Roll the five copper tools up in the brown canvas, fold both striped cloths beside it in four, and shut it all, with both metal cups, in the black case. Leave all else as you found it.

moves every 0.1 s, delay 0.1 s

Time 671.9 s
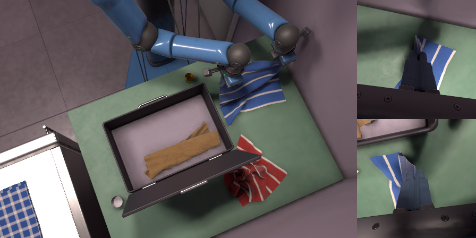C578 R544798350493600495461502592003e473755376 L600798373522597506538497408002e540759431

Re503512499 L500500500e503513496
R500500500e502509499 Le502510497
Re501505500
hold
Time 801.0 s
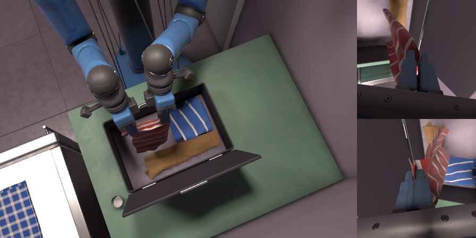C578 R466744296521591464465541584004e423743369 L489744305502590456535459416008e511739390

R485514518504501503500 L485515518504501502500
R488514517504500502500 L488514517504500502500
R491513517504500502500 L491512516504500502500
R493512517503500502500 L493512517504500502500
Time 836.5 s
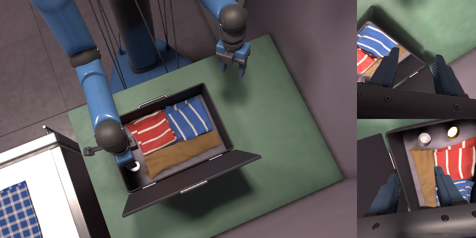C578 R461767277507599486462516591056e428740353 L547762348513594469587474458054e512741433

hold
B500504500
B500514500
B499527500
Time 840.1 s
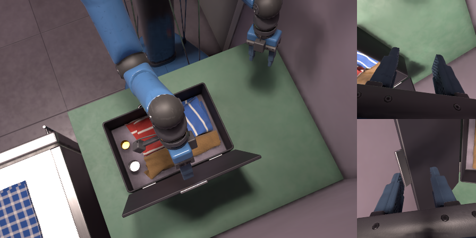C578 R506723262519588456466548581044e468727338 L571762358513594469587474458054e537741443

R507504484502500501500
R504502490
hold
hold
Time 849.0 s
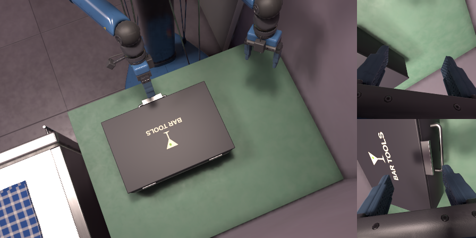C578 R475778339519588456466548581087e407727421 L571762358513594469587474458089e537741443

R503479493506501503508 L500500500500500500505
R503478492507500503500
R503480493506500503500
R501488496
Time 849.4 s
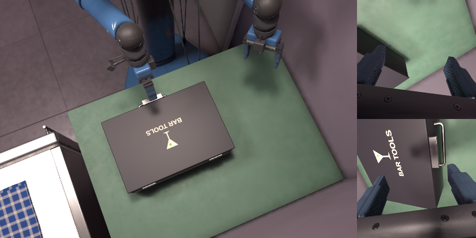C578 R476769336515592464465539585094e417733416 L571762358513594469587474458094e537741443

R500496498501500500500
R499500500501500500500
hold
hold
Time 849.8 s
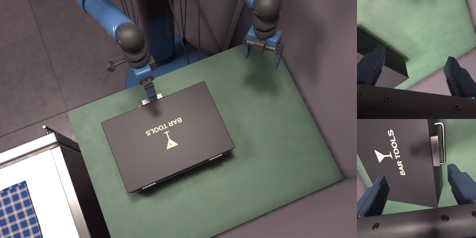C578 R476768336515593466464537586094e419734416 L571762358513594469587474458094e537741443

hold
hold
L501500500
hold
hold
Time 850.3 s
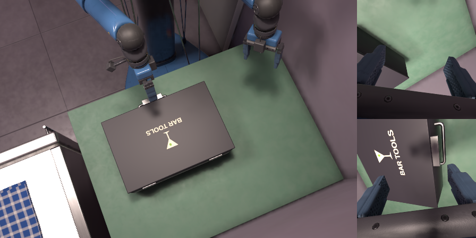C578 R476768335514593466464537586094e419734416 L571762358513594469587474458094e537741443

hold
hold
hold
hold
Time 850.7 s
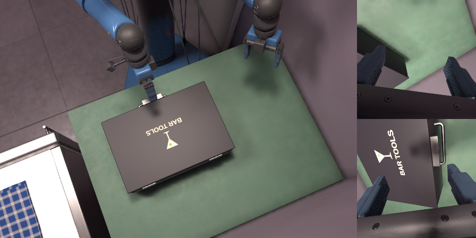C578 R476768336514593466464537586094e419734416 L571762358513594469587474458094e537741443

hold
hold
hold
hold
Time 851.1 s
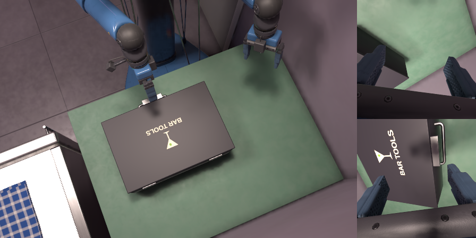C578 R476768336514593466464537586094e419734416 L571762358513594469587474458094e537741443

done
